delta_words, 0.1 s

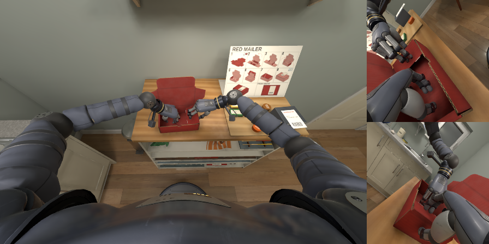R 66 555 394, -40 92 5, -92 -39 -8, 40, tips 15 19 124, 24 74 125, 6 74 126, -10 40 66, -21 39 59. L -74 597 395, -12 98 17, -99 -11 -9, 24, tips 15 -26 125, 23 -64 123, 6 -68 125, -10 -40 66, -22 -39 60. Base. Head 0 57. Camera 1496, 0 84 54, 100 0 0

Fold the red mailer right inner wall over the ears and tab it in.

R right 1 down 3 away 2 tipaway 0 close 3t500503500i500500501r500500500l500500500 L right 1 down 15 near 2 tipnear 1 tipleft 1 open 17t499500500i505466502m500501500r500500500l500500500 B500500500
